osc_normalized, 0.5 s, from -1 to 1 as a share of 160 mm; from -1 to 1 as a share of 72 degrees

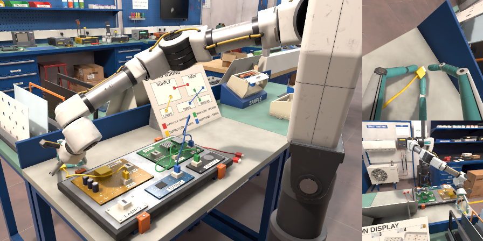R 761 -13 868, 70 -29 -65, -4 -93 38, 28, tips 0 -20 199, 18 11 199, -18 11 199. Base. Camera 35 580 1377, 39 -84 -37, -90 -43 2

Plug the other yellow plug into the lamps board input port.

[0.000, 0.000, 0.000, 0.000, 0.000, 0.000, 1.00, 0.000, 0.122, -0.040, -0.122, -0.072, -0.045, 0.126, -0.095, -0.053, 0.000, 0.000, 0.000]
